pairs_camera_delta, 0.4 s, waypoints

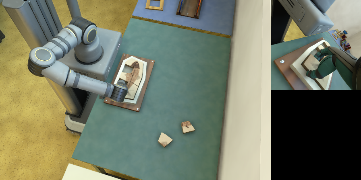R -74 12 1125, 0 49 87, 9 -87 49, 45, tips 13 12 105, 20 69 106, 5 70 106. Base. Camera 1025, 0 -49 -87

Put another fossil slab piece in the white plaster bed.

position x=+0 y=+1 z=+0 rotation rx=+0.1 ry=+0.0 rz=+0.0 grip=+7 thumb thumb_x=+0 thumb_y=-4 thumb_z=+0 index index_x=+0 index_y=+4 index_z=+0 middle middle_x=+0 middle_y=+4 middle_z=+0 | base forward=+0 left=+0 turn_left=+0.0
